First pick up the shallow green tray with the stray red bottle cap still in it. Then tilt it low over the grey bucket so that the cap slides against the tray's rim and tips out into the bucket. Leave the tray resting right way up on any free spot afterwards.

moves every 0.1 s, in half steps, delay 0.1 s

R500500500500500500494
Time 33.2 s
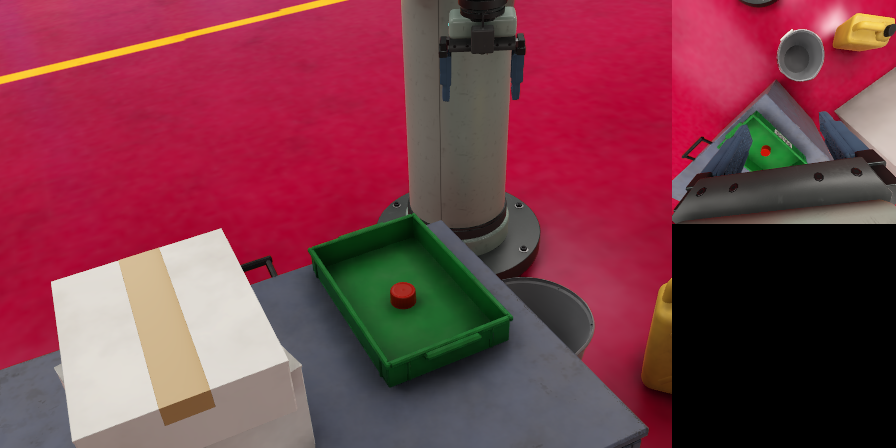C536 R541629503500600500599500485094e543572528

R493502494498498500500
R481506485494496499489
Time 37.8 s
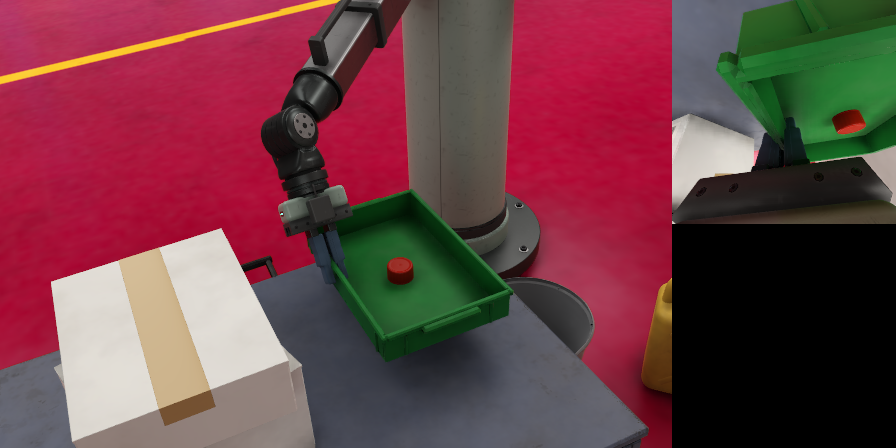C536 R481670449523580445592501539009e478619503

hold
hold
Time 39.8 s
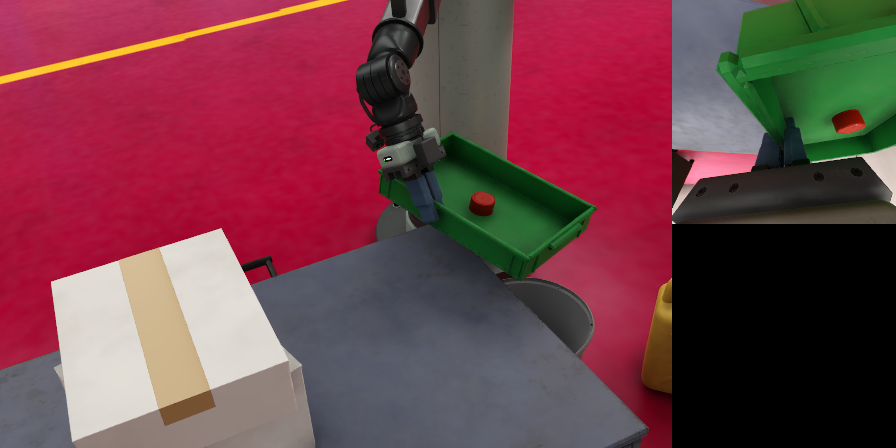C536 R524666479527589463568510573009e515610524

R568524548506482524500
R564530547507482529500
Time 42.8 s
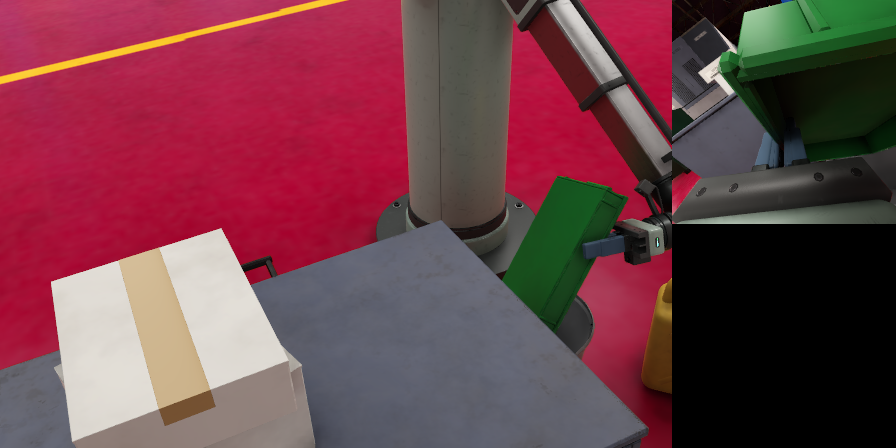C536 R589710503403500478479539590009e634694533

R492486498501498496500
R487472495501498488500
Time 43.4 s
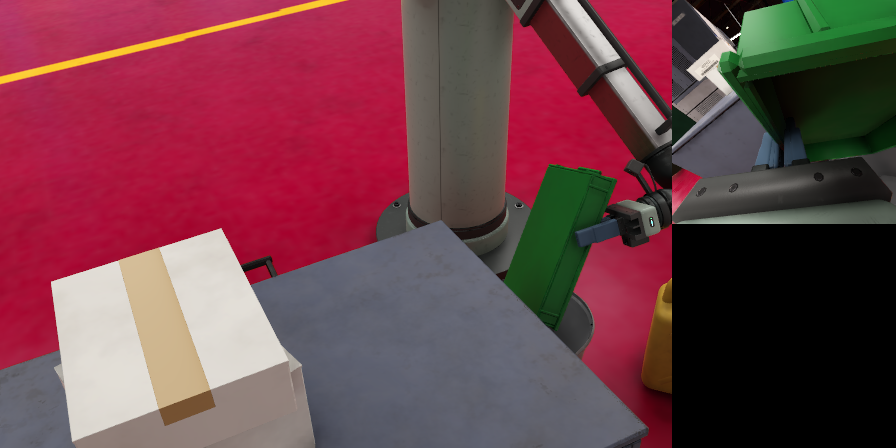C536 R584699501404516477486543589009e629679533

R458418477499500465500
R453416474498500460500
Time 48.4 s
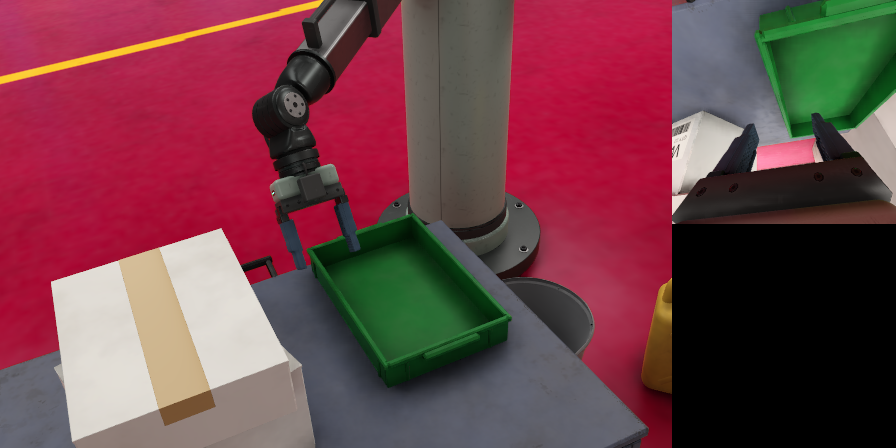C536 R478663457524580445592500539079e476614509

R489468528
R495488511
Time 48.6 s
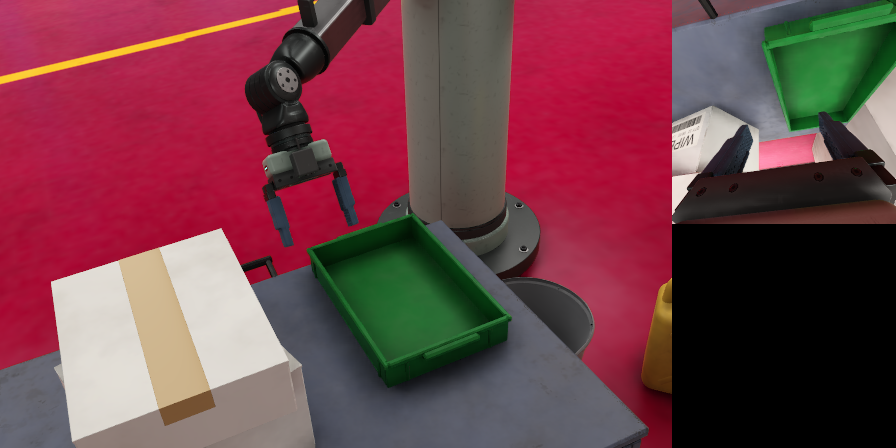C536 R476657461524580445592500539094e475608514

hold
R500500500
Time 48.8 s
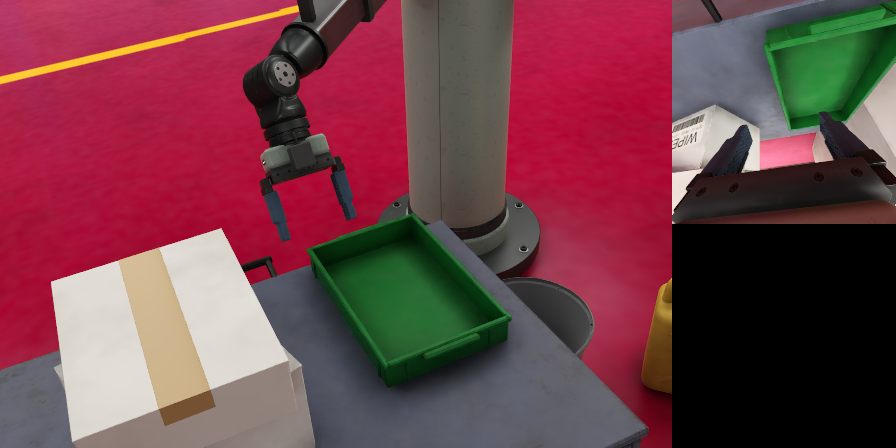C536 R476656462524580445592500539094e474606515

hold
hold
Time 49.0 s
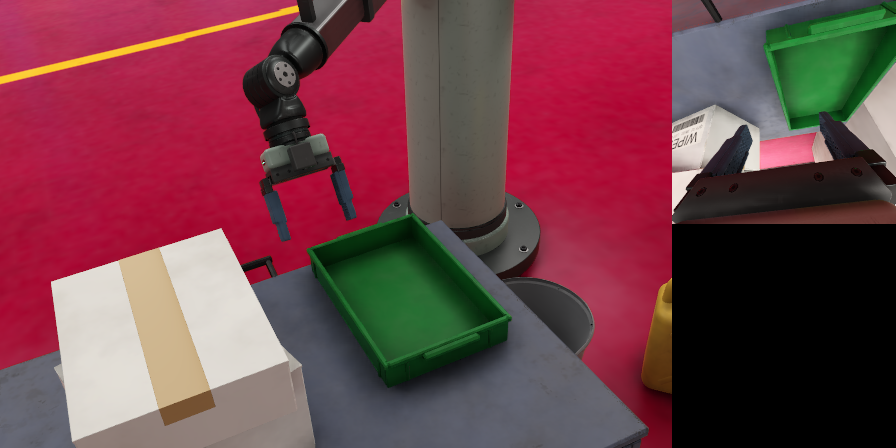C536 R476656462524580445592500539094e474606516

hold
hold
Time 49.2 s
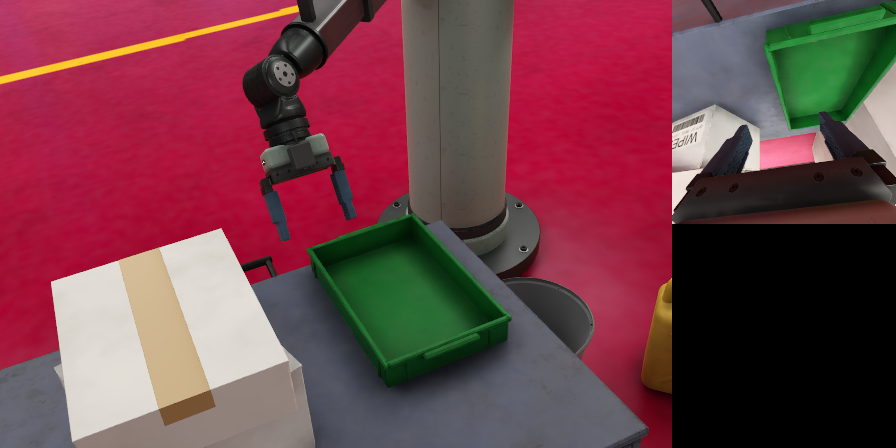C536 R476656462524580445592500539094e474606516

hold
hold
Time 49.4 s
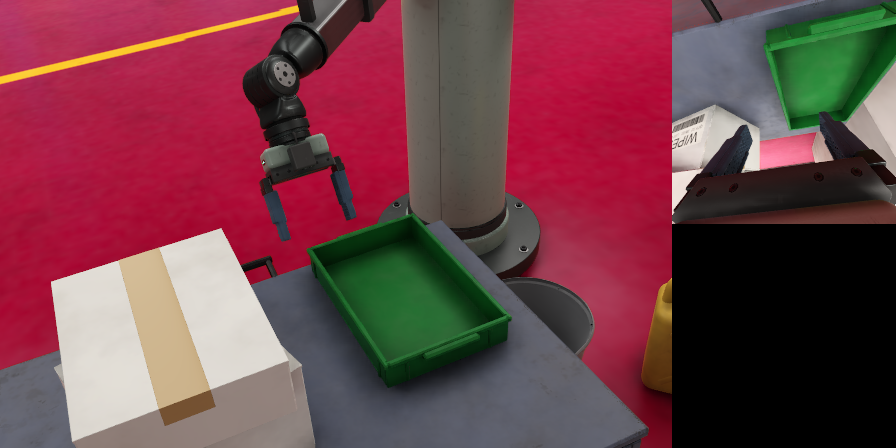C536 R476656462524580445592500539094e474606516

done
